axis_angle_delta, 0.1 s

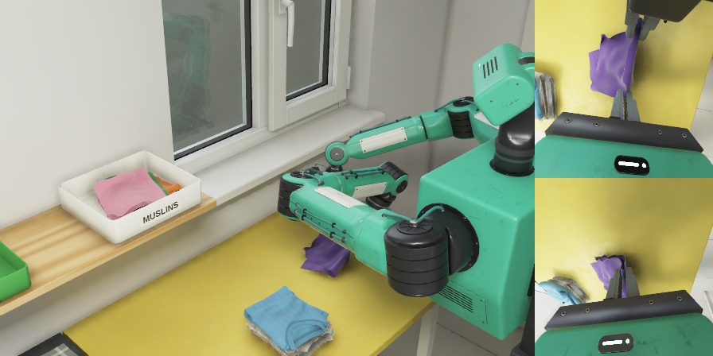R 625 -122 846, -21 37 -90, 1 -93 -38, 8. L 518 -121 846, 21 38 -90, 0 -92 -39, 4. Base. Camera -458 1077 1907, 65 -58 -49, -67 -75 0

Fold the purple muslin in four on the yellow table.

right position: 0.1 -1.5 -1.0; rotation: -0.62 -0.64 -0.46 0.1; gripper: 0.4
left position: 0.1 -1.5 -1.0; rotation: -0.47 -0.70 -0.54 0.2; gripper: 0.5
base: 0.0 0.0 0.0
